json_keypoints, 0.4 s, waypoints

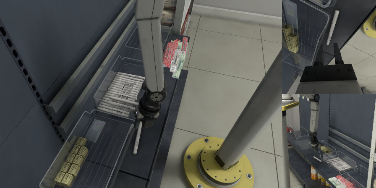R 383 -154 103, 18 -11 -98, -94 26 -21, 24. Camera 574 198 719, -31 -58 -75, -89 46 1
{"arm": {"points": [360.5, -140.7, 219.7, 403.6, -159.6, 107.1, 361.7, -148.2, 97.9]}}

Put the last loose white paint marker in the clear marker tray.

{"arm": {"points": [377.6, -111.6, 184.7, 423.6, -134.5, 74.0, 387.3, -111.3, 63.0]}}
